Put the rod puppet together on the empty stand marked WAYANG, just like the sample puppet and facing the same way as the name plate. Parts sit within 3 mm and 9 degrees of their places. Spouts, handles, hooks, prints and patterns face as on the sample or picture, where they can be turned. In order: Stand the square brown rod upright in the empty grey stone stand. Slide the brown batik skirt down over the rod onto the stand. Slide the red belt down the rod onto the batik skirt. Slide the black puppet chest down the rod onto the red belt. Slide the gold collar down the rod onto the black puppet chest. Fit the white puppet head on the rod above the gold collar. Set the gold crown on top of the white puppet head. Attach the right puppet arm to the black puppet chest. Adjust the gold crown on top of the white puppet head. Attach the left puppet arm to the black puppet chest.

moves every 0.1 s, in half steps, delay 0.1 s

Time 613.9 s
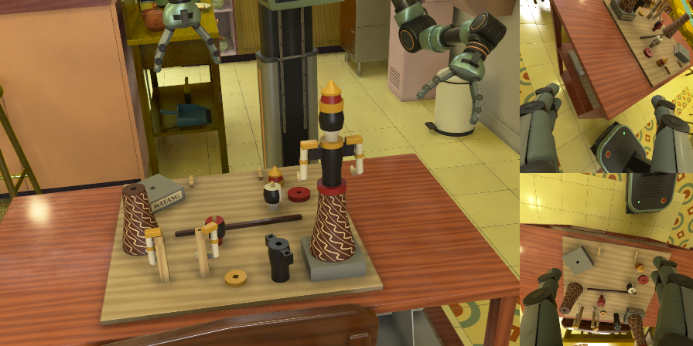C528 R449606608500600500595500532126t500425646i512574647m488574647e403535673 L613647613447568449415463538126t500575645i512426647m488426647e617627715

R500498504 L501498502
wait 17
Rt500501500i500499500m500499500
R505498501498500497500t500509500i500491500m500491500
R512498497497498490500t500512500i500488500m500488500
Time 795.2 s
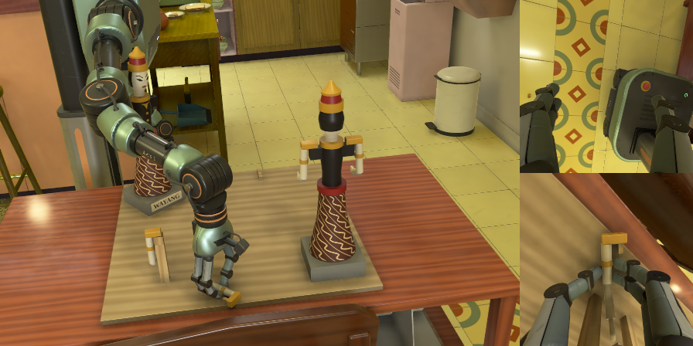C528 R468679482500600500439500421014t500485646i512517647m488515647e415607538 L412772759529595487518481403126t500575645i512426647m488426647e359647757

Rt500505497i500496498m500496498
Rt500511495i500492497m500492497
Rt500516492i500489495m500489495
Rt500515494
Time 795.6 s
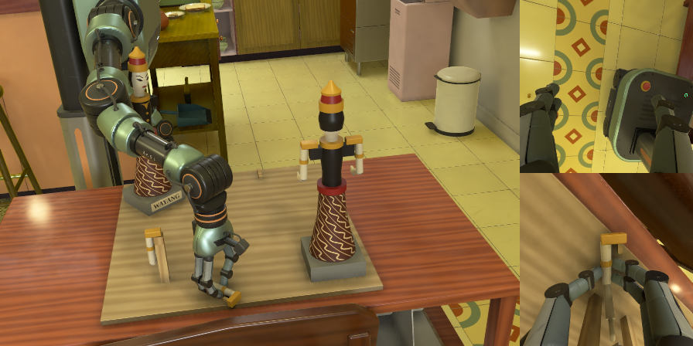C528 R468679482500600500439500420010t500487645i512515646m488513646e415607538 L412772759529595487518481403126t500575645i512426647m488426647e359647757

Rm500489496
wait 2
R499500503 L500496500
R499492503e498490501 L500488500e500488500
R498478501e498476501 L500476500e502476499
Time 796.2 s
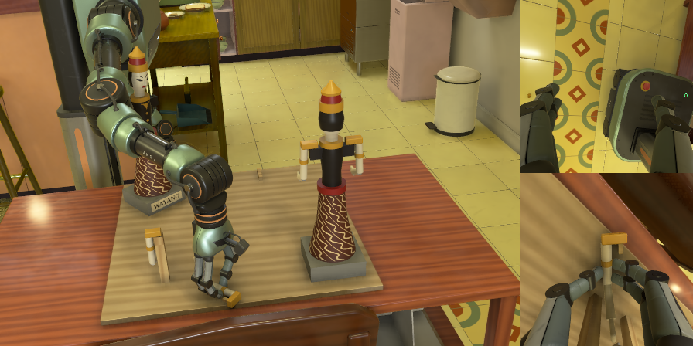C528 R468679482500600500439500420009t500488645i512515646m488513646e415607538 L412772759529595487518481403126t500575645i512426647m488426647e359646757

R498460501e500462500 L501464502e502462499
R499448503e496452498 L501452502e497454502
R499440503e495444496 L499444503e491448505
R498444501e496450498 L498448501e494450501
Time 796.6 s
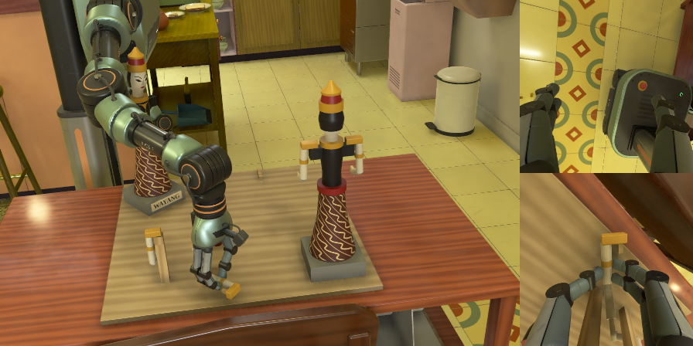C528 R468673482500600500439500421009t500488645i512515646m488513646e414600538 L412765759529595487518482403126t500575645i512426647m488426647e359640757

R498452501e500454500 L497454499e499456498
R499456503e501458502 L500458500e502458499
R501456502e500456500 L500456500e502458499
R499454503e500456500 L501456502e502456499
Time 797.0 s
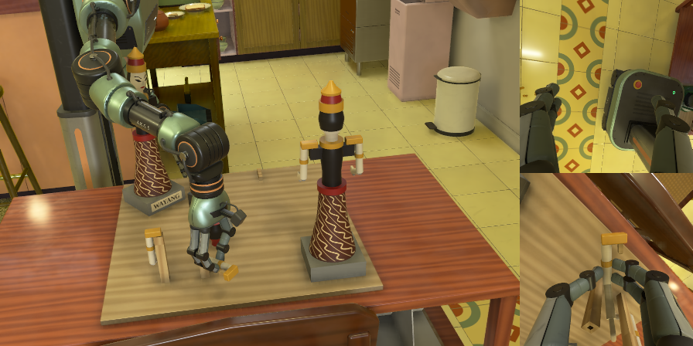C528 R468663481500600500439500421009t500488645i512515646m488513646e414590538 L412755759529595487518482403126t500575645i512426647m488426647e358630757

R499452503e500454500 L500454500e500456500
R499452503e500456500 L500456500e502456499
R499454503e500456500 L498458501e502458499
R499456503e500456500 L501458502e502458499
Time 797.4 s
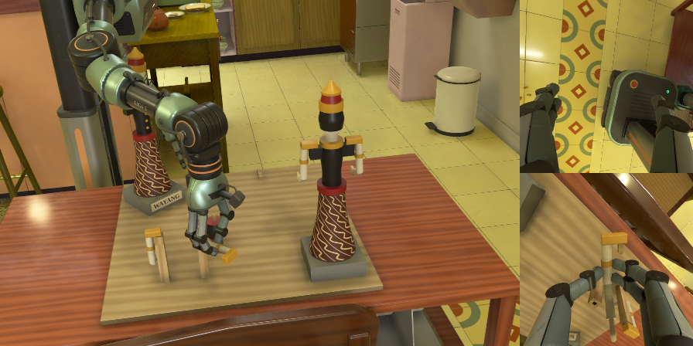C528 R468653481500600500439500421009t500488645i512515646m488513646e414581538 L412745759529595487518482403126t500575645i512426647m488426647e358620757

R499454503e500456500 L501456502e500456500
R499456503e501460502 L499460503e503458498
R499464503e505466504 L498468501e509464495
R499480503e504480502 L498482501e509478495
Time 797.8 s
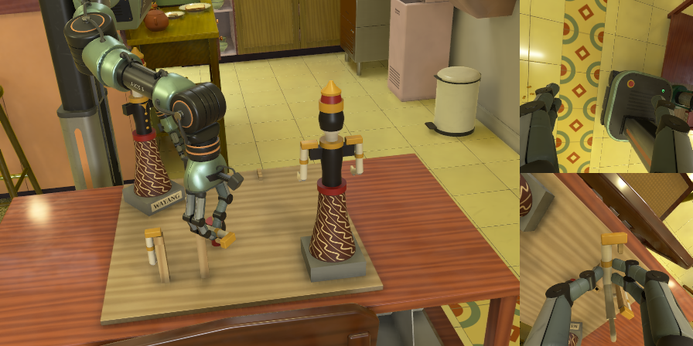C528 R468645482500600500439500421009t500488645i512515646m488513646e414572538 L412737759529595487518482403126t500575645i512426647m488426647e358612757

hold
hold
hold
hold
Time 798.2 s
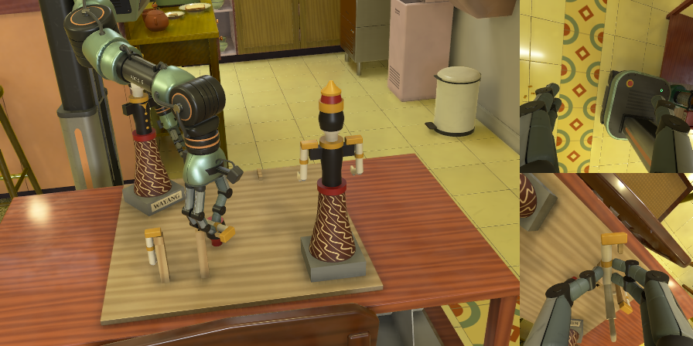C528 R468643482500600500439500421009t500488645i512515646m488513646e415569539 L412735759529595487518481403126t500575645i512426647m488426647e359609757

hold
R501484506500496500500
R503472510500492500500
R510454517498484501500
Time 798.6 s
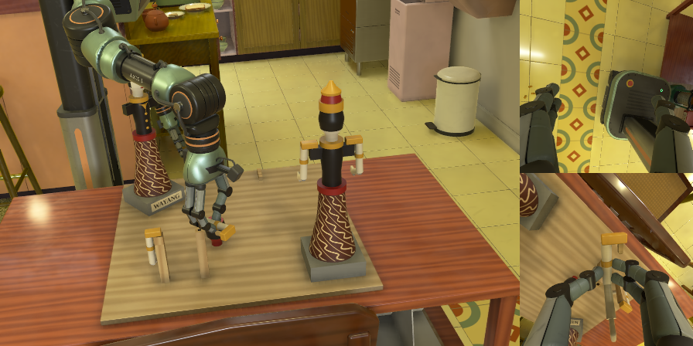C528 R468641482500600500441500419009t500488645i512515646m488513646e414569538 L412735759529595487518482403126t500575645i512426647m488426647e359609757

R518446526500476500500
R526448536500470500500
R528462539500470500500
R522478533500476500500
